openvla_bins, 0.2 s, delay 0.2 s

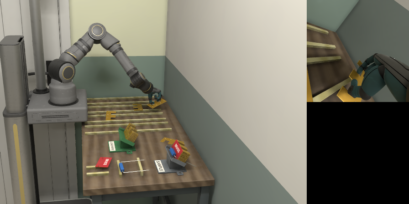R 15 5 2032, 10 87 48, 77 -38 51, 10, tips 14 23 91, 15 54 92, 6 38 53. Base. Camera 1626, 3 -93 -36

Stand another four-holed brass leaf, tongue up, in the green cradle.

129 132 103 133 155 129 0 128 128 128 128 128 128 128 128 128 128 128 128
